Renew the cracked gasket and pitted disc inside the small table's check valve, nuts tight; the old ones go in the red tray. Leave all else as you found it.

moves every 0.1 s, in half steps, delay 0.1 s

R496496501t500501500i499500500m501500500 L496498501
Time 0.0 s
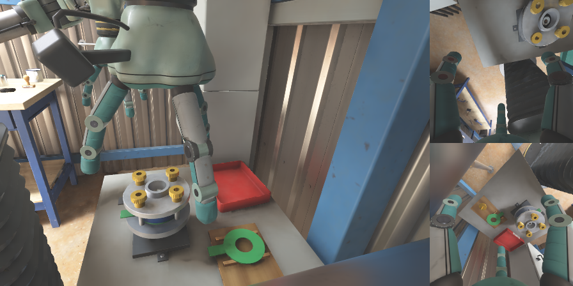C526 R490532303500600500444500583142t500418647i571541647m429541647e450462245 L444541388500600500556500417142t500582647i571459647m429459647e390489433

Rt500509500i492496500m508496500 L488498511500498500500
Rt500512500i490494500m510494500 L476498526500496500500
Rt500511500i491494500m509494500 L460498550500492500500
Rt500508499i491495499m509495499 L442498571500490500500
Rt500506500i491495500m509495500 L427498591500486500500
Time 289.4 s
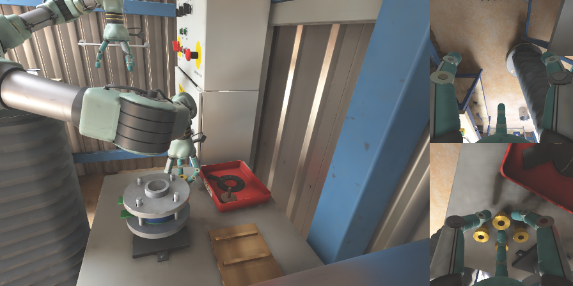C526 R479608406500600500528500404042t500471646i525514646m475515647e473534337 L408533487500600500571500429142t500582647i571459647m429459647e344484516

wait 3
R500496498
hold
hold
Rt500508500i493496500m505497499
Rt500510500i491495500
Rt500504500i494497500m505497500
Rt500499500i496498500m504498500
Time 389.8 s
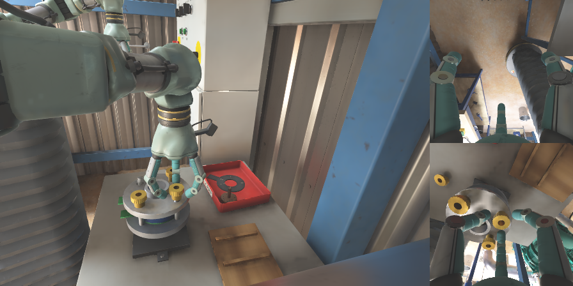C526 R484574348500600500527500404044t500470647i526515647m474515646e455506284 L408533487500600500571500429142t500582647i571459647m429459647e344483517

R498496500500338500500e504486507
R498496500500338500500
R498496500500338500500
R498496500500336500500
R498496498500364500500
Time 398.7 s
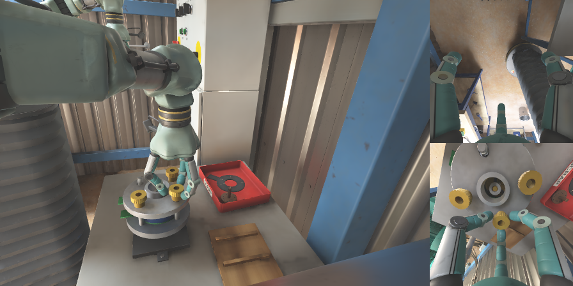C526 R484575348500600500595500531033t500476647i521512647m479512646e455503285 L408533487500600500571500429142t500582647i571459647m429459647e344483516

R498496500500570500500t500501500i496498500m504498500
R498498500500610500500t500499500i499500500
R498498498500640500500t500506497i493497497m506496497
R496498499500656500500t500513495i486493493m512491493e503506503
R496498499500660500500t500513495
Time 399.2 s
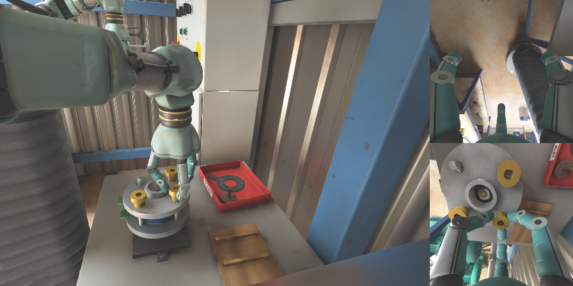C526 R485575348500600500598500480028t500477647i519510647m482512647e455504285 L408533487500600500571500429142t500582647i571459647m429459647e344483516

R496496501500662500500t500513495i485492493m512490493
R496496501500662500500t500514494i484491491m514489492
R496496501500662500500t500516493i482490490m516487490
R496496501498662500500t500515493
R496496501498662500500e506506507
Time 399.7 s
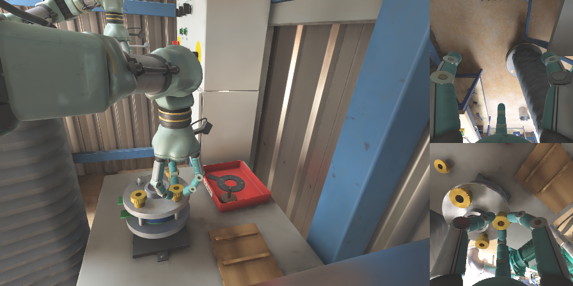C526 R485575348500600501525501403025t500479646i517510646m482512646e455506284 L408533487500600500571500429142t500582647i571459647m429459647e344483516

R496498501498664500500
R496496501500664498500
R496496501500662498500
R496496501500662500500e503506503
R497498503500662500500
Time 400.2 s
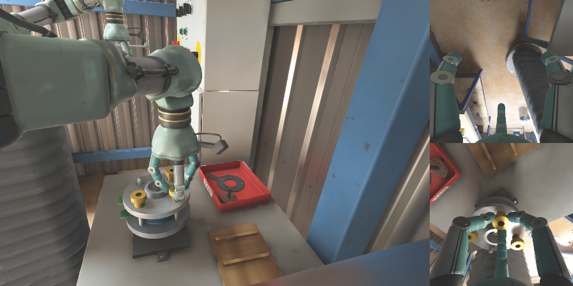C526 R484575348500600500423500436025t500479646i517510646m482511646e455508284 L408533487500600500571500429142t500582647i571459647m429459647e344483516

R498498502500662500500
R498498502500662500500
R498496500500662500500
R498498500500664500500m515486490e503504505
R498498500500664500500
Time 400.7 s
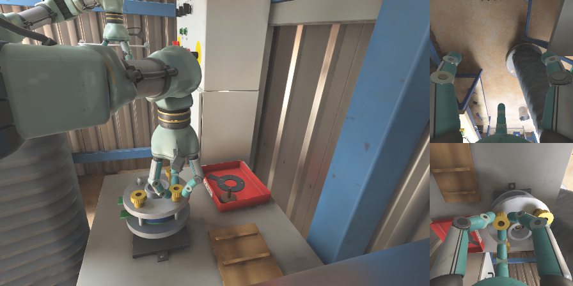C526 R484575348500600500409500541025t500479646i517510646m483511646e455510284 L408533487500600500571500429142t500582647i571459647m429459647e344483516

R498496500500662500500
R498498500500662500500
R498498500500662500500
R498498500500654500500
R498498500500614500500
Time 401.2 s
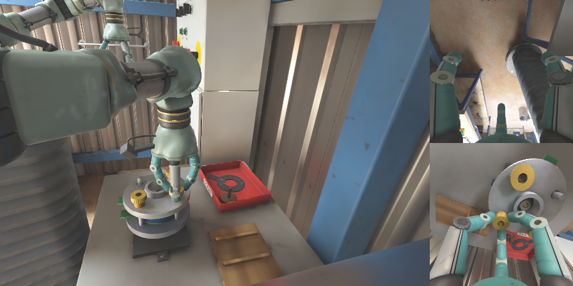C526 R484575348500600500498500600025t500479646i517510646m482511646e455512284 L408533487500600500571500429142t500582647i571459647m429459647e344483516

hold
hold
hold
hold
hold
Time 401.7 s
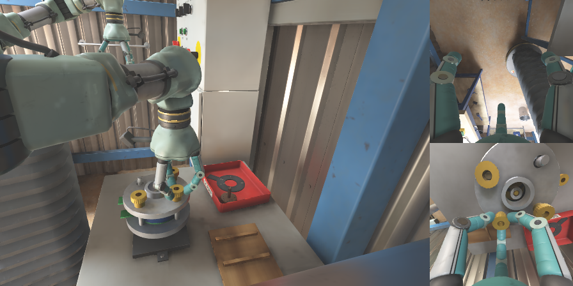C526 R484575348500600500546500589025t500479646i517510646m482511646e455513284 L408533487500600500571500429142t500582647i571459647m429459647e344483516

Rt500508497i491494496m508493496
R498496498500498500500t500500501i499500500m501500500
R498496498500486500500t500498500i501501500m499501500
R498498498500468500500t500497500i502501500m498501500
R498498500500428500500t500497499i503501499m497501499e503490505 Le504502499
R498498500500388500500t500497500i503501500m497501500
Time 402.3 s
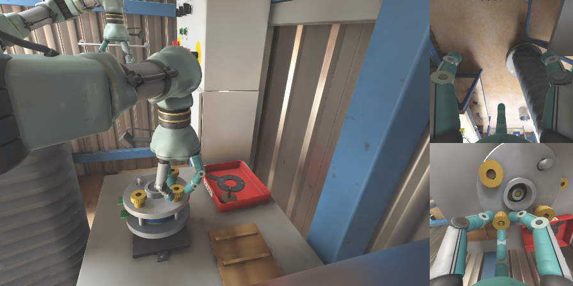C526 R484575348500600500536500593030t500476647i519512647m480512646e455513284 L408533487500600500571500429142t500582647i571459647m429459647e344483516

R498496500500358500500i503501500
R498496500500344500500i503501500
R498496500500340500500t500499500i502501500m499501500
R498496500500338500500t500499500m499501500
R496498501500338500500m499501500e503490505
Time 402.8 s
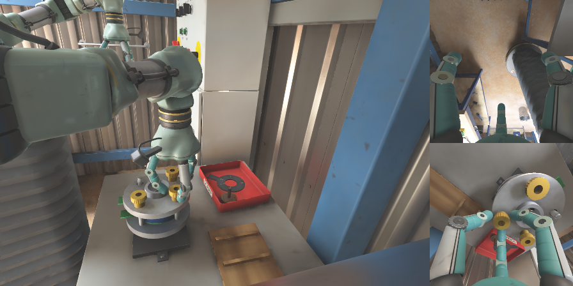C526 R484575348500600500443500582037t500473647i523513646m477513646e455511284 L408533487500600500571500429142t500582647i571459647m429459647e344483516

R496498501502338500500
R496496501502338500500
R498496500502338500500
R498496498500338498500i501500500e504486507
R498496500500338498500
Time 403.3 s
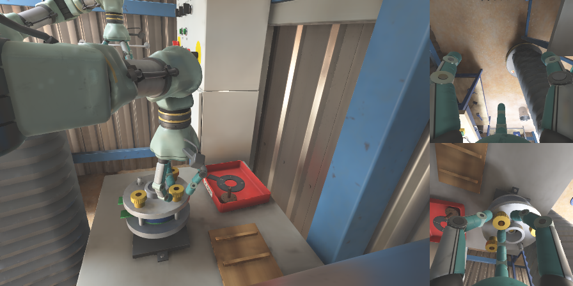C526 R484575348499600500401500484038t500473647i523513646m477514646e455509284 L408533487500600500571500429142t500582647i571459647m429459647e344483516

R498496500500338500500
R496498501500338500500
R498498500500338500500
R498498500500338500500
R498498500500338500500e503486505
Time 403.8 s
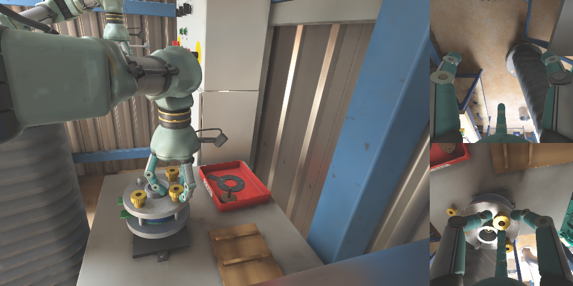C526 R484575348500600500471500404038t500473647i524513646m477514646e455507284 L408533487500600500571500429142t500582647i571459647m429459647e344483516

R498496498500338500500
R498496500502338500500
R496496499500338500500
R496496501500338500500
R496496501500336500500
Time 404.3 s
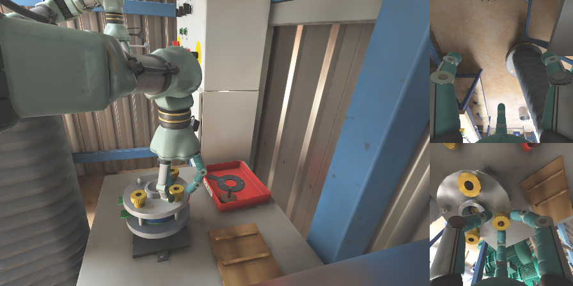C526 R484575348500600500574500433038t500473647i524513646m477514646e455505285 L408533487500600500571500429142t500582647i571459647m429459647e344483516

R498498500500336500500e503488505
R498498498500346500500
R498496500500388500500
R498496500500436500500
hold
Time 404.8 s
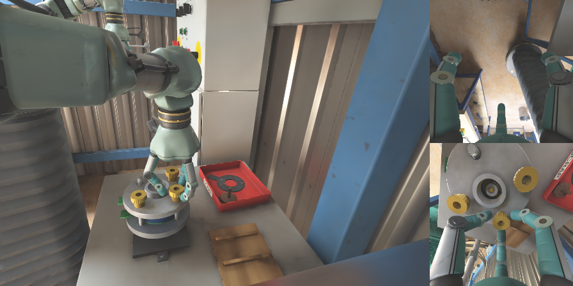C526 R484575348500600500597500526038t500473647i524513646m477514646e455504285 L408533487500600500571500429142t500582647i571459647m429459647e344483516

hold
hold
hold
R496498499500502500500t500505500i496498500m503498500
R496498499500506500500
R496498499500516500500t500505500i496498500m503498500
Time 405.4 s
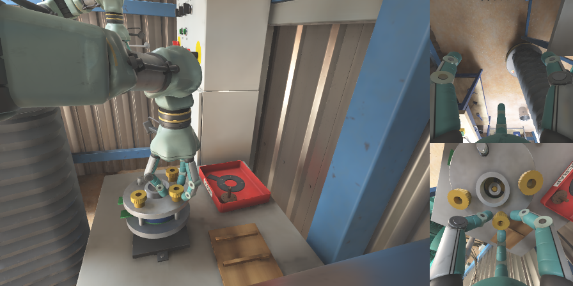C526 R484575348500600500595500532035t500475647i523513646m478513646e455504285 L408533487500600500571500429142t500582647i571459647m429459647e344483516

R498496500500532500500t500505500i496498500m504498500
R498496500500570500500t500500499i496498500m504498500
R498496500500612500500i498499500m504498500e503500503
R498498500500642500500t500507497i494497497m505496497
R498498500500656500500t500514495i487493493m511491493
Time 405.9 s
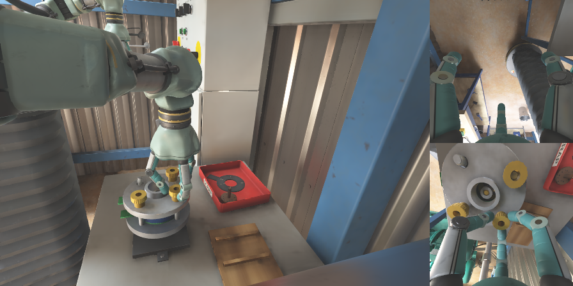C526 R484575348500600500599500490029t500477646i520510647m482512647e455504285 L408533487500600500571500429142t500582647i571459647m429459647e344483516

R496496501500660500500
R498496500500662498500t500513495i486493493m513490493
R498496500500662498500t500514494i484491492m515489492
R498496498500662500500t500515493i483490490m516487490
R498496498500662500500e503504503
